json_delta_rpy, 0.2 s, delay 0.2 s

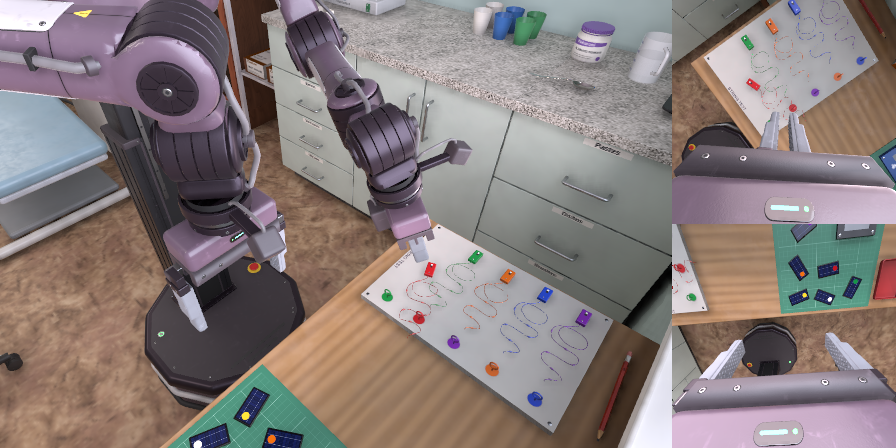R 521 -185 203, 0 0 -100, 0 -100 0, 110. L 619 63 150, 22 26 -94, 77 -64 0, 12. Camera 826 -336 611, -50 53 -69, 73 68 -1

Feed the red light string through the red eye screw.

{"right": {"position": {"x": 0.1, "y": 0.4, "z": -7.9}}, "left": {"position": {"x": 0.1, "y": 0.4, "z": -7.7}}}
